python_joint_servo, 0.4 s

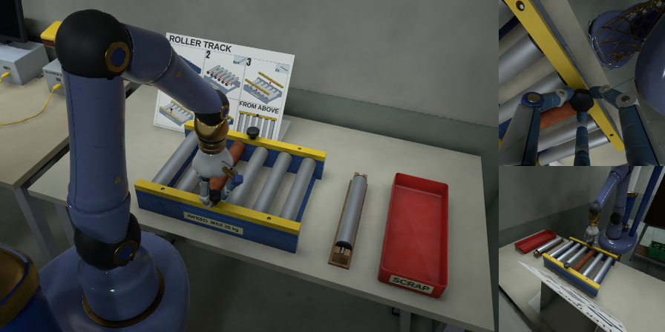R joints 24 3 9 135 -1 42 -133, 344 -75 111, -1 0 -100, -48 88 1, 28, tips 0 -22 145, 19 10 146, -20 12 145. Torso joints 537. Base. Camera -332 -387 841, 72 24 -65, 33 -94 2
arm.servo_j([0.413, 0.057, 0.156, 2.364, -0.010, 0.732, -2.323])
arm.gripper.move(0.028)
arm.move_thumb(0.000, -0.022, 0.145)
arm.move_index(0.019, 0.010, 0.146)
arm.move_middle(-0.020, 0.012, 0.145)
torso.move(0.537)
base.move(0.000, 0.000, 0.000)

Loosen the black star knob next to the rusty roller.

arm.servo_j([0.428, 0.057, 0.173, 2.360, -0.011, 0.735, -2.800])
arm.gripper.move(0.029)
arm.move_thumb(0.000, -0.023, 0.145)
arm.move_index(0.020, 0.010, 0.146)
arm.move_middle(-0.021, 0.012, 0.146)
